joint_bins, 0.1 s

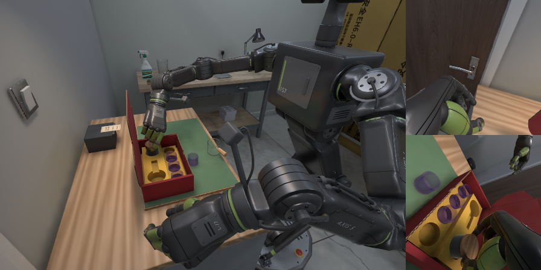R joints 75 31 -76 77 90 -52 -57, 610 -67 92, 42 -1 -91, 1 100 0, 26, tips 15 19 124, 15 74 125, 6 45 63, -10 43 56, -22 41 51. L joints 38 44 -12 93 55 -64 58, 620 311 184, 35 -66 -67, -88 -47 0, 14, tips 15 -26 124, 15 -67 125, 6 -44 75, -10 -40 66, -21 -39 59. Torso joints 451. Base. Camera 622 529 502, -27 -79 -54, -95 32 2

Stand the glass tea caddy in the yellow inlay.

126 127 128 126 128 129 126 27 128 128 128 128 128 128 128 128 128 128 128 128 128 128 128 128 128 128 128 128 128 128 39 128 128 128 128 128 128 128 128 128 128 128 128 128 128 128 128 128 128 128
